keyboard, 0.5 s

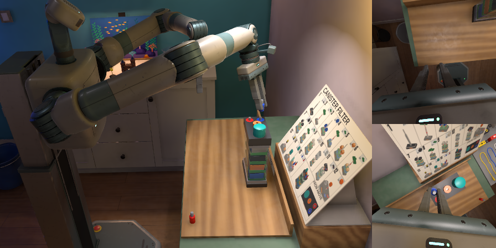R 243 621 1128, 24 95 -20, -64 0 -77, 18. L 23 670 1400, 0 100 0, 1 0 -100, 37. Base. Camera 1720, -3 52 85, 100 5 0

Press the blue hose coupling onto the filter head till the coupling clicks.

R> f17 x10
